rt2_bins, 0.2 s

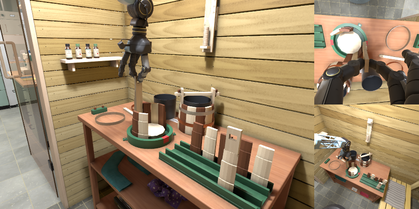R 608 -419 1049, 6 8 -100, 63 77 10, 4, tips 0 -16 175, 30 94 177, 0 11 177, -30 94 176. Camera -203 -622 1191, 94 14 -31, 14 -99 0

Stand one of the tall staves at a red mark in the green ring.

0 129 128 112 128 128 128 255 128 128 128 128 128 128 128 128 128 128 128 128
